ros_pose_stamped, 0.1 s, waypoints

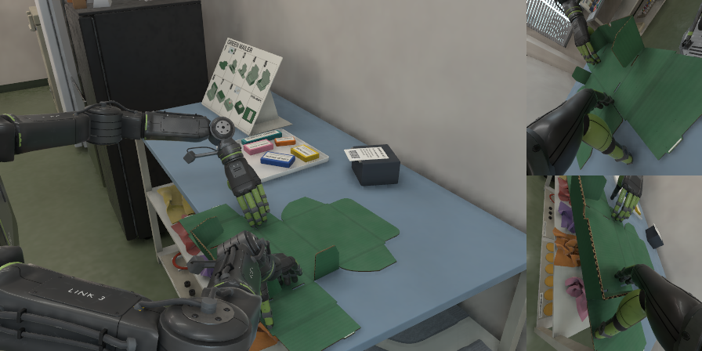R 515 -138 775, 19 -15 -97, 65 76 1, 96, tips 17 -13 123, 21 105 124, 4 105 126, -13 107 122, -28 104 102. L 608 183 774, 23 -7 -97, 17 98 -3, 96, tips 15 13 123, 21 -103 125, 4 -106 125, -13 -107 121, -28 -104 102. Base. Camera 190 -745 1437, 39 78 -48, 88 -47 -3
right_pose: {position: {x: 0.5145, y: -0.1380, z: 0.7747}, orientation: {x: 0.346, y: 0.930, z: -0.037, w: 0.117}}
right_gripper: {position: 0.0960}
right_thumb: {thumb_x: 0.0171, thumb_y: -0.0126, thumb_z: 0.1227}
right_index: {index_x: 0.0208, index_y: 0.1046, index_z: 0.1242}
right_middle: {middle_x: 0.0042, middle_y: 0.1045, middle_z: 0.1256}
right_ring: {ring_x: -0.0126, ring_y: 0.1070, ring_z: 0.1216}
right_little: {little_x: -0.0282, little_y: 0.1042, little_z: 0.1023}
left_pose: {position: {x: 0.6077, y: 0.1834, z: 0.7742}, orientation: {x: 0.085, y: 0.989, z: -0.026, w: 0.118}}
left_gripper: {position: 0.0960}
left_thumb: {thumb_x: 0.0147, thumb_y: 0.0125, thumb_z: 0.1228}
left_index: {index_x: 0.0205, index_y: -0.1025, index_z: 0.1249}
left_middle: {middle_x: 0.0040, middle_y: -0.1064, middle_z: 0.1249}
left_ring: {ring_x: -0.0125, ring_y: -0.1068, ring_z: 0.1214}
left_little: {little_x: -0.0276, little_y: -0.1040, little_z: 0.1024}
base: {forward: 0.0000, left: 0.0000, turn_left: 0.000}

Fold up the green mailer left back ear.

right_pose: {position: {x: 0.5144, y: -0.1425, z: 0.7667}, orientation: {x: 0.309, y: 0.943, z: -0.050, w: 0.110}}
right_gripper: {position: 0.0822}
right_thumb: {thumb_x: 0.0184, thumb_y: -0.0102, thumb_z: 0.1235}
right_index: {index_x: 0.0229, index_y: 0.0921, index_z: 0.1274}
right_middle: {middle_x: 0.0056, middle_y: 0.0992, middle_z: 0.1265}
right_ring: {ring_x: -0.0126, ring_y: 0.1073, ring_z: 0.1212}
right_little: {little_x: -0.0277, little_y: 0.1045, little_z: 0.1018}
left_pose: {position: {x: 0.6113, y: 0.1860, z: 0.7702}, orientation: {x: 0.079, y: 0.989, z: -0.004, w: 0.121}}
left_thumb: {thumb_x: 0.0149, thumb_y: 0.0123, thumb_z: 0.1229}
left_index: {index_x: 0.0183, index_y: -0.0914, index_z: 0.1271}
left_middle: {middle_x: 0.0041, middle_y: -0.1064, middle_z: 0.1249}
left_ring: {ring_x: -0.0125, ring_y: -0.1061, ring_z: 0.1217}
left_little: {little_x: -0.0276, little_y: -0.1042, little_z: 0.1024}
base: {forward: -0.0002, left: -0.0001, turn_left: -0.001}
